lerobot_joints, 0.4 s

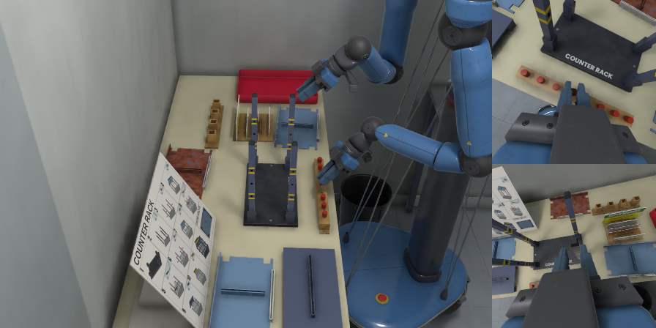R joints -47 -8 141 -35 -100 37, 403 -56 315, 70 -9 -71, -13 -99 0, 25. L joints -46 -27 115 -33 -66 61, 350 97 91, 63 7 -77, 12 -99 2, 13. Torso joints 745. Base. Camera 717 1419 1246, -7 -77 -63, -100 10 0
{"right_j1.pos": -46.9, "right_j2.pos": -7.7, "right_j3.pos": 140.6, "right_j4.pos": -35.4, "right_j5.pos": -100.5, "right_j6.pos": 37.5, "right_grip.pos": 26, "left_j1.pos": -46.1, "left_j2.pos": -26.8, "left_j3.pos": 115.3, "left_j4.pos": -33.5, "left_j5.pos": -65.7, "left_j6.pos": 61.4, "left_grip.pos": 14, "t1.pos": 745.3, "forward.pos": 0.0, "left.pos": 0.0, "turn_left.pos": 0.0}

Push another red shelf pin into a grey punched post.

{"right_j1.pos": -49.3, "right_j2.pos": -12.1, "right_j3.pos": 137.0, "right_j4.pos": -29.4, "right_j5.pos": -93.4, "right_j6.pos": 35.7, "right_grip.pos": 26, "left_j1.pos": -25.0, "left_j2.pos": -27.7, "left_j3.pos": 120.9, "left_j4.pos": -12.0, "left_j5.pos": -58.4, "left_j6.pos": 41.7, "left_grip.pos": 0, "t1.pos": 745.3, "forward.pos": 0.0, "left.pos": 0.0, "turn_left.pos": 0.0}
